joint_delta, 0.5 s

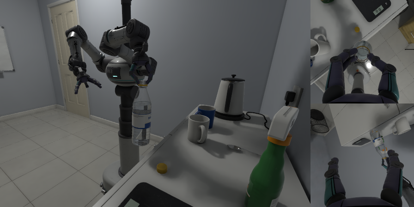R joints 137 1 34 111 -66 23 -56, 344 88 188, 29 81 -51, -86 45 23, 83, tips 0 -50 96, 8 49 97, -8 49 97. L joints 116 -22 -87 99 78 -71 59, 352 381 243, 29 31 -91, 73 -68 0, 16, tips 0 14 94, 8 -13 96, -8 -13 96. Torso joints 293. Camera 720 645 307, -83 -49 -29, -51 86 2

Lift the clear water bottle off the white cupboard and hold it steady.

R407511485434409601437500 L830479953564141762775485t500469476i500529482m500529481
